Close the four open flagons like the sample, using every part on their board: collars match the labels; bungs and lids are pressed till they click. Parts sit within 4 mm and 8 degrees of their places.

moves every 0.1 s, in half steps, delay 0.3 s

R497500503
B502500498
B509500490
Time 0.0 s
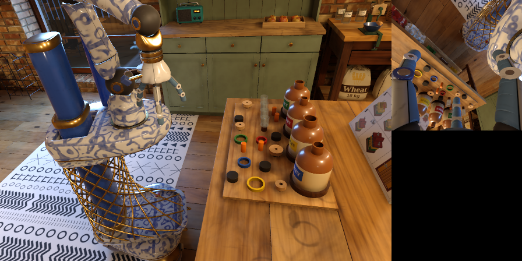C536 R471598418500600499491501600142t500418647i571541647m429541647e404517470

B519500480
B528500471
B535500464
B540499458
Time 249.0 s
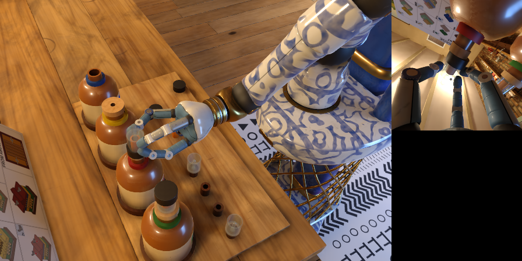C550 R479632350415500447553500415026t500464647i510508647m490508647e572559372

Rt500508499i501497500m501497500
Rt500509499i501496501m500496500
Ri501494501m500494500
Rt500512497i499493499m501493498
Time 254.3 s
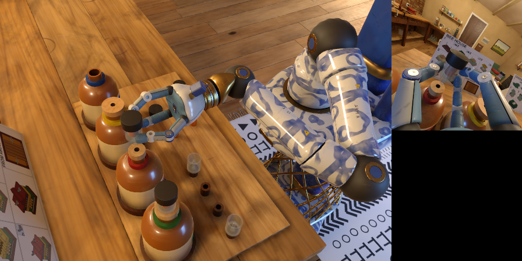C550 R475628357416500446446500584025t500464648i510507648m491508647e594647345

hold
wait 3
R501502503
hold
hold
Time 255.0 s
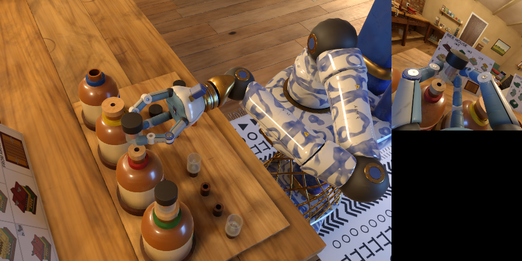C550 R475629357416500446446500584025t500464648i510507648m491508647e594648345

hold
R505502498499500502500
R507504494
R506504496499500502500
R504504500
R502504501
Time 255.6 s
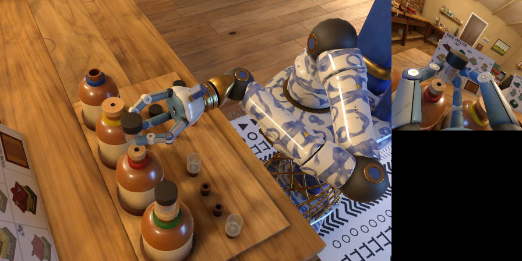C550 R475629357415499447447500585025t500464648i510507648m491508647e595648345

hold
hold
hold
R504502502
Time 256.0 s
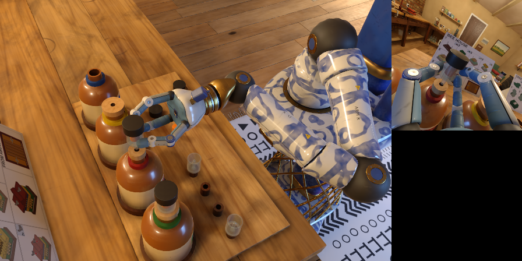C550 R476630356416499446446500584025t500464648i510507648m491508647e596649345

R504504502
R502506501
R502508501
R502510501
R503512503
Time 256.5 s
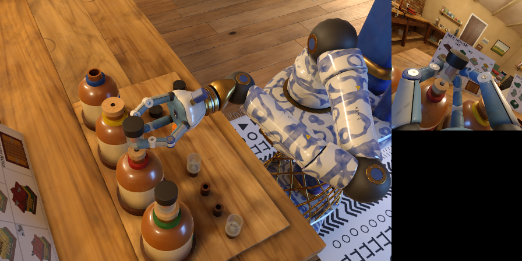C550 R476631356416499446446500584025t500464648i510507648m491508647e596650345

R503514503
R503516503
R502516501
R502516501
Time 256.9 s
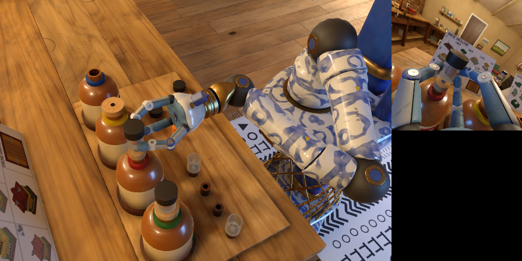C550 R476633356416499446446500584025t500464648i510507647m490508647e597651346

R502514501
R502510501
R502506501
hold
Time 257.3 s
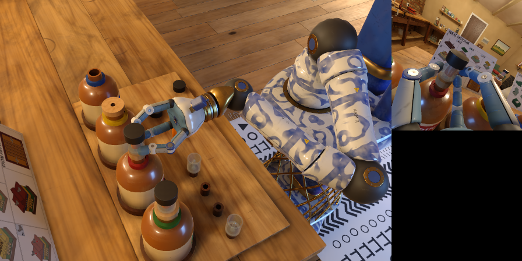C550 R476636356416499446446500584025t500463648i510507647m490507647e598653347

hold
Rt500492500
Rt500488501
Rt500488501i498494498m501494498
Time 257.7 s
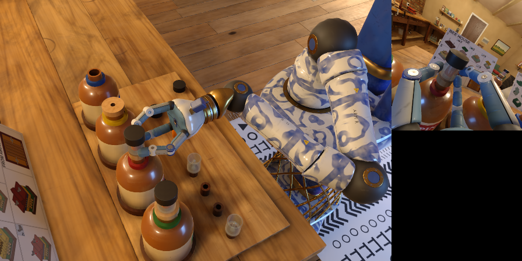C550 R476637356416499446446500584025t500463648i510507647m491507647e598654347

Rt500488500i498497498m500496499
Rt500491499
Rt500493499i499498499m499497500
Rt500496499
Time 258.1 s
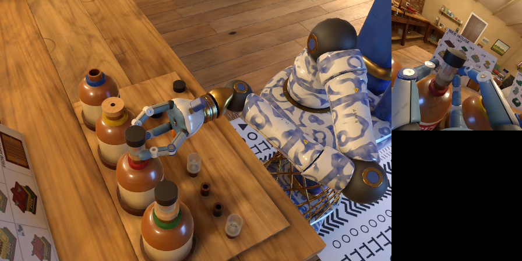C550 R475637356415499447447500585031t500450649i511503647m492504646e598654347

hold
hold
R500500506
R497498512
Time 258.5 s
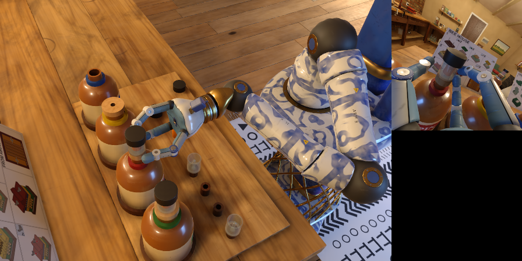C550 R475637356415499447447500585036t500443647i511504647m491505647e598654347

R498488510
R500474506
R500448504t500501500e469466485
R501422503e468446478
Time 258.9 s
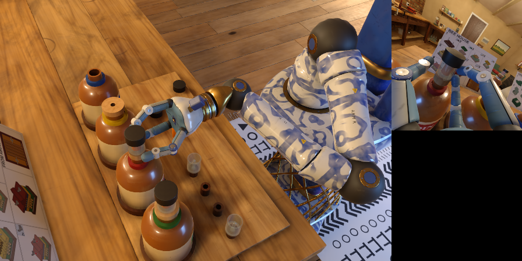C550 R475636357416499446446500584036t500443647i510502646m490502646e595654347

R501406503e463436480
R502402501e466434484
R502416501t500501500e470444488
R503438503494500498500e477454493
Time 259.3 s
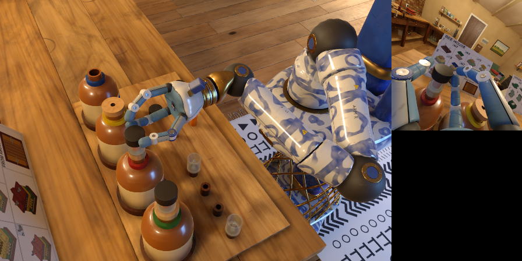C550 R474621358415499447447500585035t500444647i510502646m490502646e591643343

R504466502472500484500t500502499e486470496
R502488501446500469500e500458496
R503500499429500457500e510426496
R504500500422498453500
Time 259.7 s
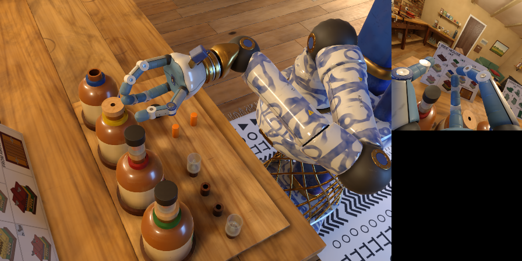C550 R475608358415499447447509584034t500445647i510502646m490502646e588632341

R504500500421498450500e512382507
R504500500419498449500e507366520
R504500500416500446500
R504500500415500445500
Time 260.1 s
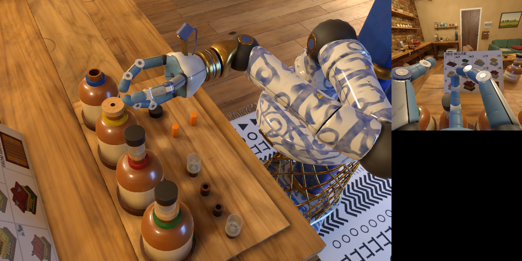C550 R474607358415498447459567562034t500446646i510502646m490502646e593612342

R504500500413498444500
R504500500413498444500
R504498502415498445500
R504498502415498445500e463400573
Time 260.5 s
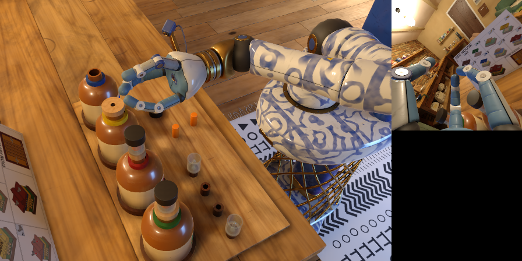C550 R475607358415498447494600506034t500446646i510502646m490502646e596584350

R504498502416498446500
R504498502418498447500
R504496500422498448500
R504496500423498451500
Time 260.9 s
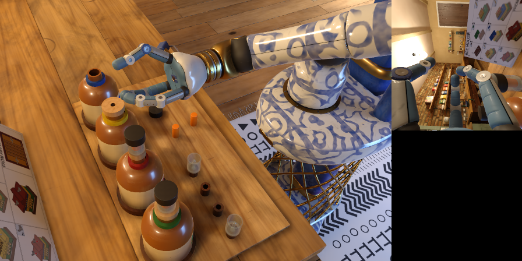C550 R474608358415498447531578446034t500446646i510502646m490502646e592562367

R506494500426498454500
R506496500435498458500
R504496502461498473500
R504496502487498490500
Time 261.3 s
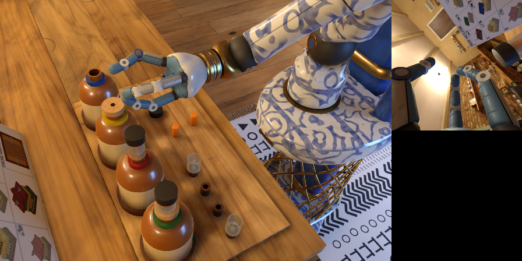C550 R474608358415498447551522417034t500446646i510502646m490502646e586549385

hold
hold
hold
hold
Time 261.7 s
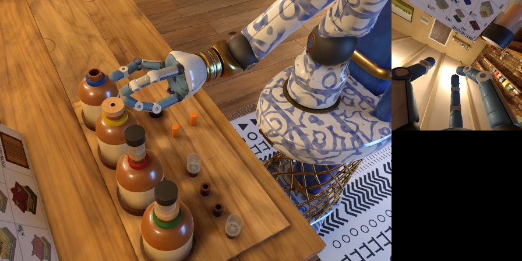C550 R474608358415499447553500415034t500446646i510502646m490502646e584546391

hold
R506496500
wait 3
R508486501502500490500t500506500i515513500m484513500
R512476503506500481500t500512500
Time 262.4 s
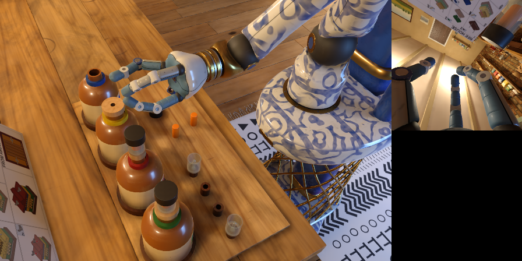C550 R474608358415499447553501415034t500446646i510502646m490502646e584546391

R520472508507500477500t500512500e520472582
R527490509512500472500t500512500e535488536
R532506507514500467500t500512500e551506476
R537502509514502467500t500512500e549506481
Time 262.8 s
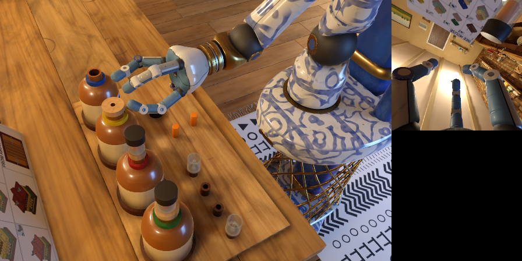C550 R475606358416511447553497415048t500456646i523513646m477513646e587540407

R537506520512506466500t500501499i497498499m503498499e522496526
R536512523512506466500t500501500i500500501m500501500
R534514518512504470500t500501500i500500501m501500500
R530514512511502474500t500508499i496498499m505497499
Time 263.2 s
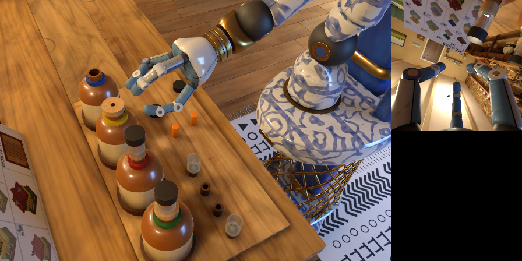C550 R481608359421534450551492414044t500468646i525514646m475514646e601541406

R524514510508502475500t500501500i501501500m499501500
R518514508507502479500t500500501i500500499m499500500e447490539
R515512506507502483500t500499501i503502501m497502501e454494518
R514508508506504485500m498501501e463496500
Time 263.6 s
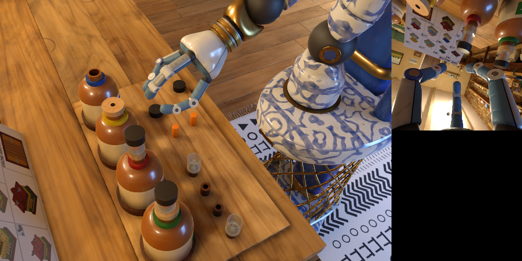C550 R487611362428552454547488412038t500471646i523513646m478513646e603539417

R517512511506504485500
R519516512506502485500t500501500
R521518511507502483500
R527522513510504476500
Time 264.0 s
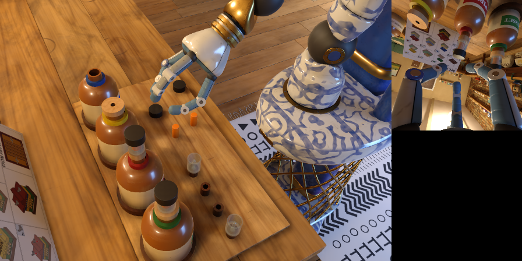C550 R489613363433562458543486411043t500470647i525515647m475515647e604539417

R532528516513506469500
R534534516517508464500e463504448
R532534516517508464500e458508439
R531536515517508464500e452512433
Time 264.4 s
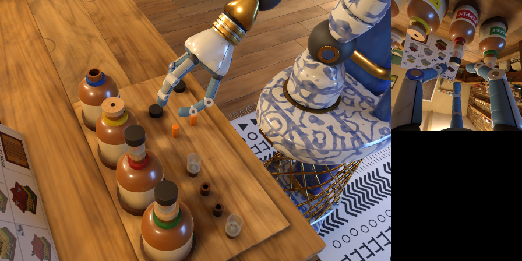C550 R494617364444574464538485409043t500471647i525515647m475515647e606541409

R528536512516508466500e444514436
R525538508516508466500e437516437
R521540507516508468500e435522432
R517542505517508470500e431526432
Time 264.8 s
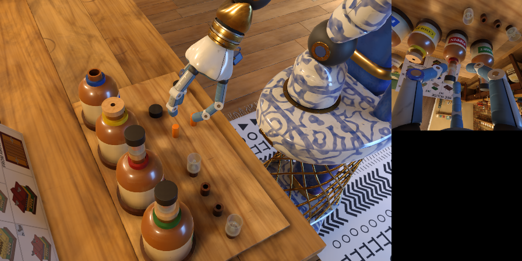C550 R500625366463590477529488405043t500471647i525515647m475515647e603544396

R516542504516508472500
R513544505515508474500
R511544505513506475500
R512546503511506479500
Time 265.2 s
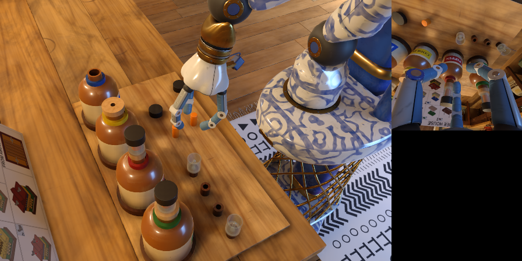C550 R503634367483598490521494402043t500471647i525515647m475515647e594548386

R509546504509504484500
R509546504506502492500
R507544503
R506542502
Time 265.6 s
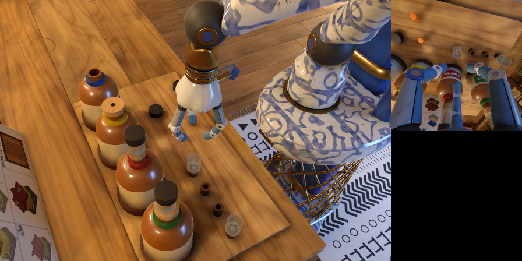C550 R505644368499600499516499401043t500471647i525515647m475515647e586553377

R506540502
R504532502
R504526502
R504520502
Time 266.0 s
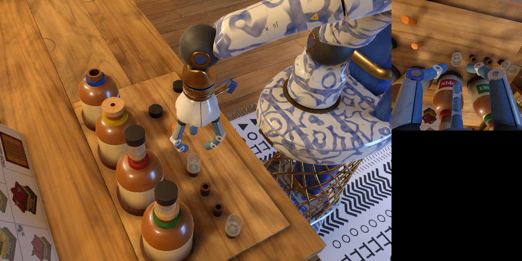C550 R505654368501600500515500401043t500471647i525515647m475515647e583557373

R504516502
R504510502
R502506501
hold
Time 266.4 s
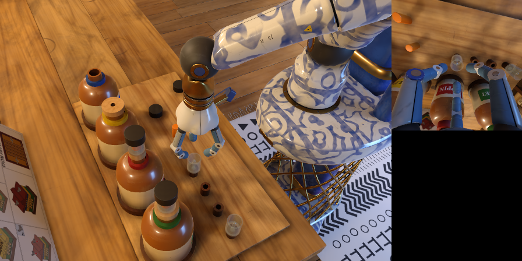C550 R505659368500600500516500401043t500471647i525515647m475515647e582558371

hold
R504500502
hold
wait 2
R504488502
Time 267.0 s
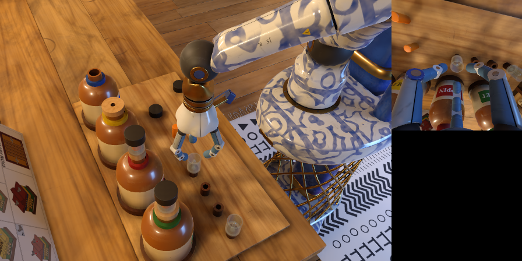C550 R505660368500600500515500401043t500471647i525515647m475515647e581558371

R503480503
R503500503
R502528501
R502536501
R504526502
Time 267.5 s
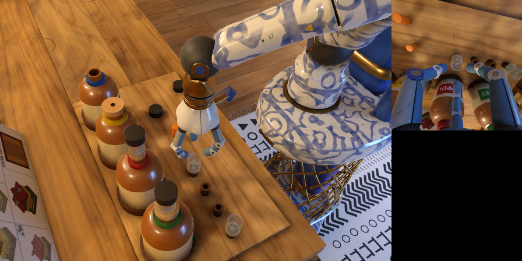C550 R506659368500600500516500401043t500471647i525515647m475515647e582558372

R503512503
R504504502
hold
hold
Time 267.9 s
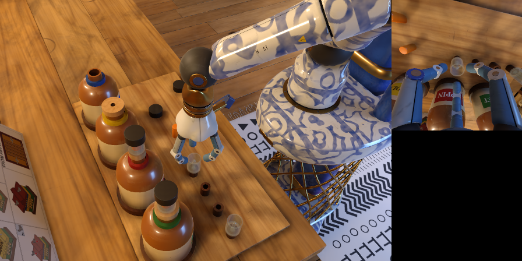C550 R505664369500600500515500401043t500471647i525515647m475515647e580560369

R503514499t500503500i498498500m503498500
R503528499t500505500i496497500m505497500
R502530501t500505500i496497500
R504524502t500505500i495498500m505497500
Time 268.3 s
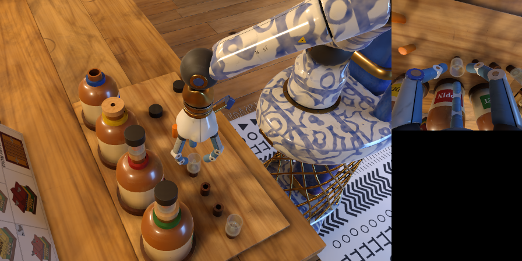C550 R505666368500600500515500401040t500472647i525514647m476514647e580560369

R504514502t500505500i495498500m505497500
Rt500505500i495498500m505497500
Rt500502499i498498499m503498499
Rt500506497i493495496m508495496
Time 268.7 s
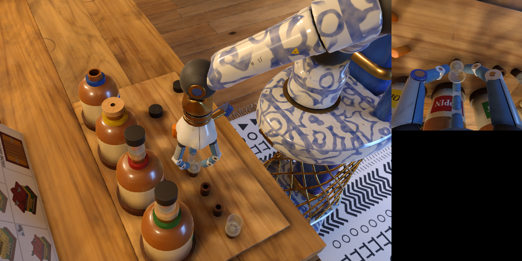C550 R505670368500600500515500401031t500477647i521512647m480512647e578563367

Rt500510495i487493493m513492493
Rt500512495i486492493m514492492
hold
hold
hold
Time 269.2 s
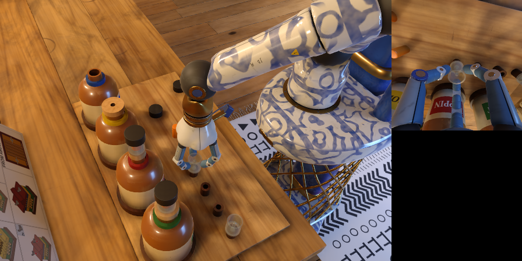C550 R506670368500600500516500401028t500478646i519511646m481511647e578563367

hold
R499500502
hold
R502500501
hold
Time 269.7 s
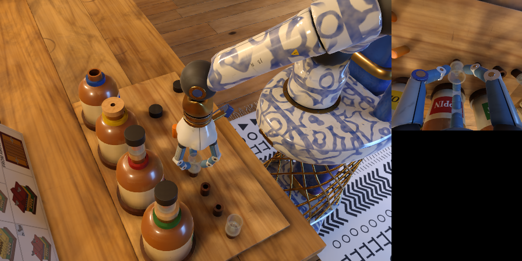C550 R505670368500600500516500401028t500478646i519511646m482511646e578563367

hold
R502482501
R502460501
R501432503
